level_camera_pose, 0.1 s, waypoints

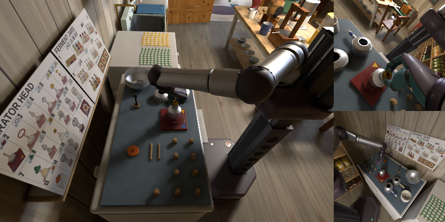R 72 635 593, -4 100 3, 94 3 34, 23, tips 13 25 124, 25 62 125, 7 63 125, -10 43 56, -22 42 51. Base. Camera 801, 3 77 64, 100 -4 0
R518659398496600503594503534023t500500500i500500500m500500500r500500500l500500500 B500500500

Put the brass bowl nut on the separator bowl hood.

R518659399496600502597504476009t507528491i497485495m499488495r500499500l501499500 B501499500
